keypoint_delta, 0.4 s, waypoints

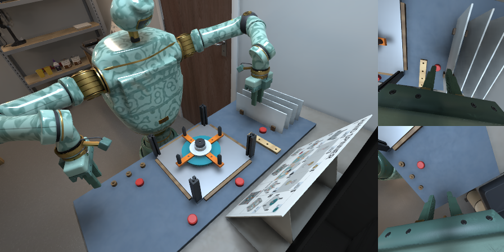R -339 453 332, 0 100 0, 31 0 -95, 30. L 229 496 700, 0 100 -1, 82 1 57, 24. Base. Camera 1452, -9 65 76, 99 13 0

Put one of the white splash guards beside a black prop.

R500500500500500500500500500 L521501527500500503503500500
